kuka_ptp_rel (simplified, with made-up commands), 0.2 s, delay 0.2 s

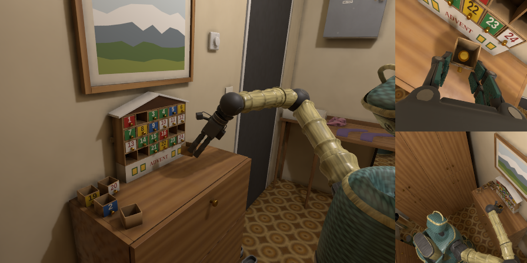R joints 142 55 66 124 -86 -77 64, 653 -214 99, 54 1 -84, 3 -100 1, 49. Torso joints 387. Camera 368 634 468, 30 -90 -32, -94 -33 3

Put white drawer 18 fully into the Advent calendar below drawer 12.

PTP_REL {A1 1.33, A2 -0.74, A3 -1.07, A4 -1.32, A5 -1.52, A6 -2.95, A7 5.44}
GRIP(37.3)
